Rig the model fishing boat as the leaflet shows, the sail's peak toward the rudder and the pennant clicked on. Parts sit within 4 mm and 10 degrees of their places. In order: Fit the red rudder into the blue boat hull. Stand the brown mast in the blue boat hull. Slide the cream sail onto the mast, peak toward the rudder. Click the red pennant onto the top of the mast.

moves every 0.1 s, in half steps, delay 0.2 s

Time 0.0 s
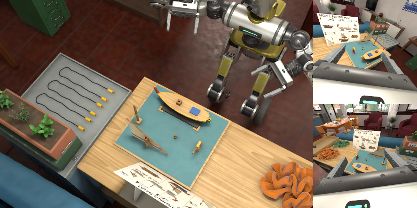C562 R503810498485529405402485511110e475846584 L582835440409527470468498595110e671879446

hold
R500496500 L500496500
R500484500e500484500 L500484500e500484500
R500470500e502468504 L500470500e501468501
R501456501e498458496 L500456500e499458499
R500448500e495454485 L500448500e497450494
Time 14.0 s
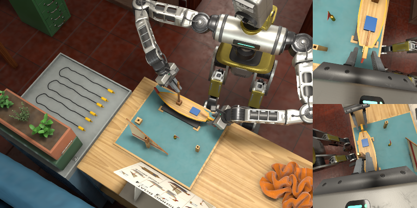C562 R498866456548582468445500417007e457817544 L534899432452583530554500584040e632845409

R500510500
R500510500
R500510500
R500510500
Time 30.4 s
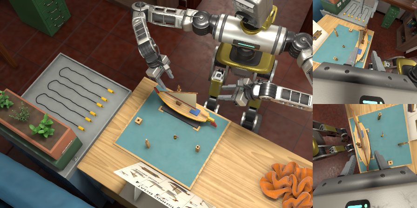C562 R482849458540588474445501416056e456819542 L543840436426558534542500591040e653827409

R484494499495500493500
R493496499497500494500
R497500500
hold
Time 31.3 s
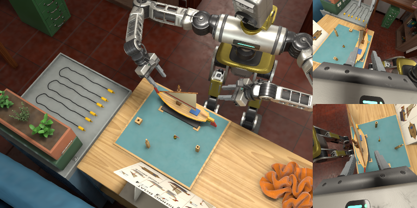C562 R477847458548582469446500416056e457818545 L543840436426558534542500591040e653827409

R475536442
R473550429
R476562423
R486572424e490520434
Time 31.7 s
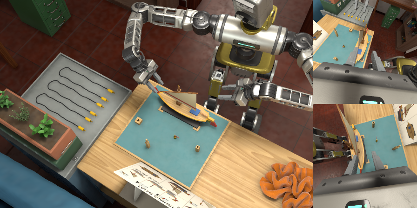C562 R473853447548582469446501416041e453822533 L543840436426558534542500591040e653827408

R500580432
R515586443
R529594456
R537594463
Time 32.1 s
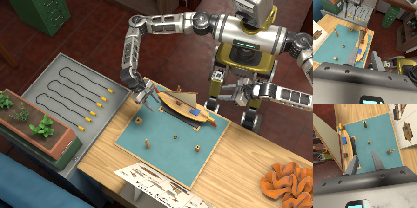C562 R471869432548582470446501416041e452828519 L543840436426558534542500591040e653827408

R540592466
R537584469
R532568475
R526550481
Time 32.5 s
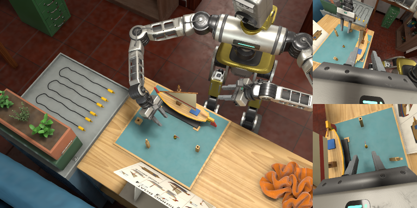C562 R479890423548582469446501416041e454835511 L543840436426558534542500591040e653827408

R519532488
R511520494
R506512497
R503506497
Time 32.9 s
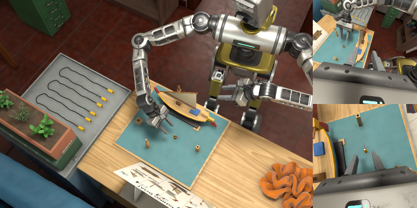C562 R485900420548582469446500416041e455839507 L543840436426558534542500591040e653827408

R501502499
hold
hold
R506508497
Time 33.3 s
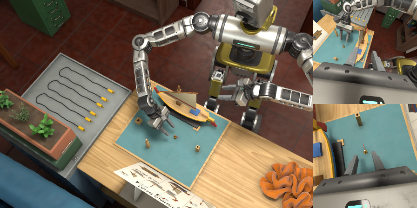C562 R485901419548582469446500416041e455840507 L543840436426558534542500591040e653827408

R512518492
R518530489
R521536486
R521532486
R515524490
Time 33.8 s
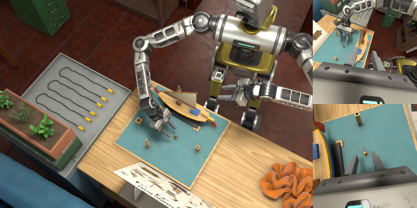C562 R488906418548582469446500416041e457843503 L543840436426558534542500591040e653827408

R508516494499500501500
R506510497
R504506498
hold
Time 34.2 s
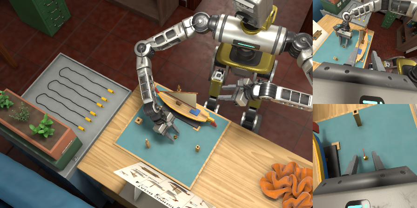C562 R491911416548582469446500416041e458845501 L543840436426558534542500591040e653827408

R500500500
R500498500500500500460
hold
hold
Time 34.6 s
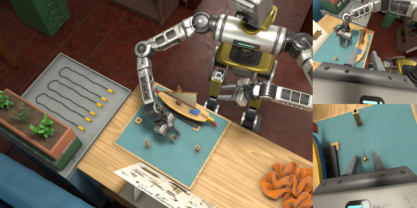C562 R491911415548582469446500416038e458845501 L543840436426558534542500591040e653827408

hold
hold
hold
R500488500
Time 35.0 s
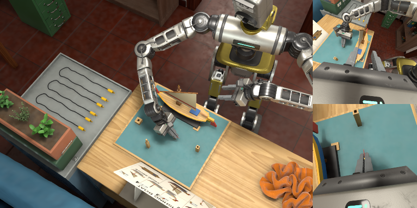C562 R491911415548582469446500416002e458845501 L543840436426558534542500591040e653827408

R500472500
R500450500
R499432501
R493418510
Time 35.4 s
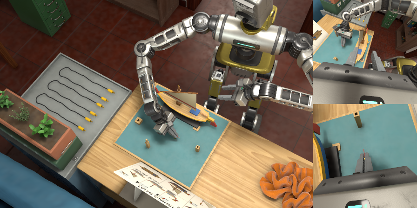C562 R491907415548582469446500416002e457843502 L543840436426558534542500591040e653827408

R488408519
R485404527e484454535
R483404533
R482406535
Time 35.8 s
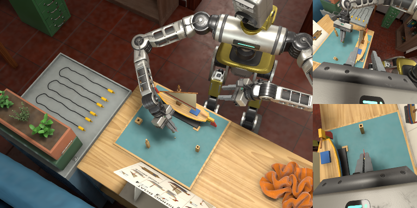C562 R490891418547582469446499416002e455837506 L543840436426558534542500591040e653827408

R480406533
R480406533
R482408535
R489410541
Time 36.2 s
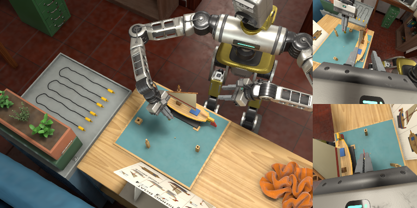C562 R485867426548582469446499416002e452827516 L543840436426558534542500591040e653827408

R498412547
R518426557501502499500
R539446566
R555464570500502500500
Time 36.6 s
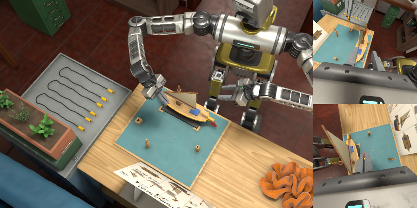C562 R484847436547582468445499416002e452822524 L543840436426558534542500591040e653827409

R561480567
R553496555
R538508538501500499500
R519516520
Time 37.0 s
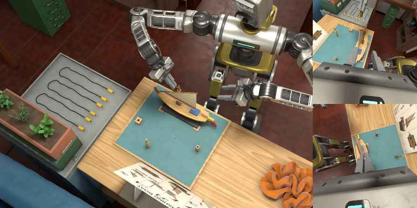C562 R495841451547582468444499417002e454820535 L543840436426558534542500591040e653827409

R506520505
R500518500
R499512499
hold
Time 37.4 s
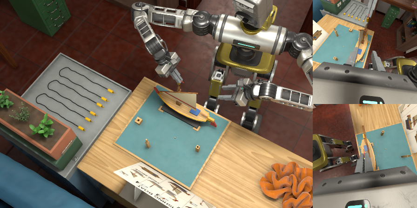C562 R499843455547582468444500417002e455819538 L543840436426558534542500591040e653827408

hold
hold
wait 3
R500502500500498500500
R500504500500496500500
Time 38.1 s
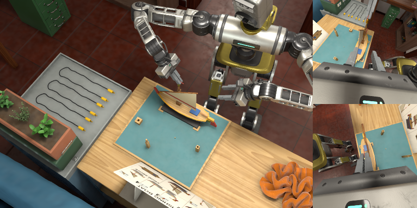C562 R499845454547582468444500417002e455820539 L543840436426558534542500591040e653827408

R500504500500496500500
R500506500
R500508500
R500510500
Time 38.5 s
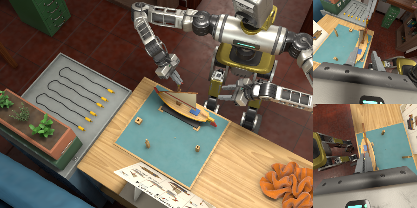C562 R499846454548582469446500416002e455820539 L543840436426558534542500591040e653827408

R500510500
hold
R499502501
hold
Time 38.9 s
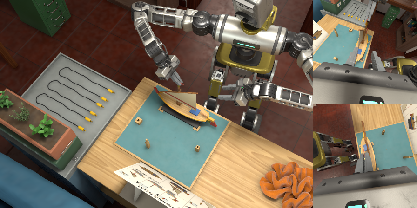C562 R499848454548582469446500416002e455820539 L543840436426558534542500591040e653827408

hold
hold
R499502504
R497504506
R499508504
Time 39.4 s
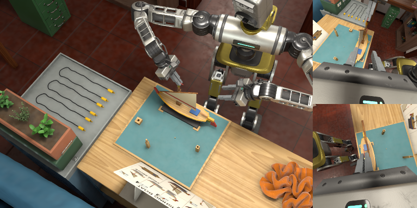C562 R499848455548582469446500416002e455820540 L543840436426558534542500591040e653827408

R500510503
R500514503
R500520500
R500524500
